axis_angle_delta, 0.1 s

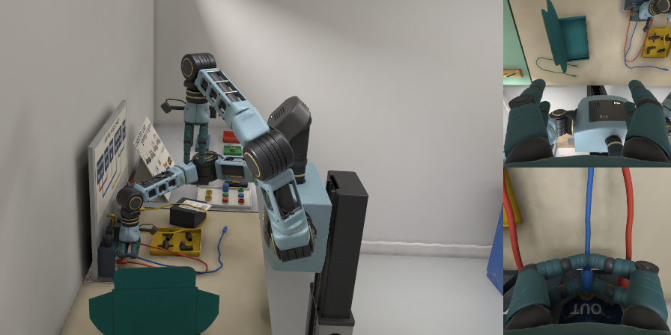R 548 -184 44, 0 0 -100, -1 100 0, 0, tips 19 -6 110, 19 7 110, -19 11 107, -19 -13 108. L 324 109 546, 0 0 -100, 0 -100 0, 112, tips 19 66 131, 19 -66 131, -19 -66 131, -19 66 131. Base. Camera 255 1503 1032, -5 -93 -35, -100 3 6

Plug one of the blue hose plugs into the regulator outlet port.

right position: 0.1 -0.1 -0.2; rotation: 0.15 0.94 -0.31 0.4; thumb: 0.0 0.4 -0.3; index: 0.0 -0.6 -0.4; middle: 0.0 -0.3 -0.1; ring: 0.0 0.3 -0.1
left position: 0.5 0.0 -0.1; rotation: -0.05 1.00 0.00 0.2
base: 0.0 0.0 0.0
